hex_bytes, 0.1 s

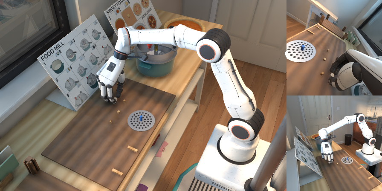R -143 965 973, 0 100 0, -62 0 -79, 19, tips 22 46 177, 34 87 178, 9 87 179, -14 57 94, -30 55 84. Camera 999, -1 70 71, 100 1 0

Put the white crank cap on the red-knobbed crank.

8037FE808800800800EFB80180F8008007E88018007E9801800800800800800800
